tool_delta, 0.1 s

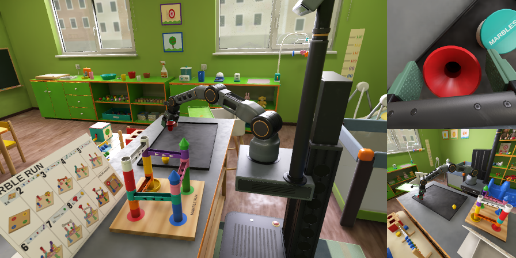R -187 561 1426, -31 91 29, 69 1 72, 94. Base. Camera 624, -1 40 92, 100 4 0

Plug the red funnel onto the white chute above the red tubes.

R500500500500500500460 B500500500
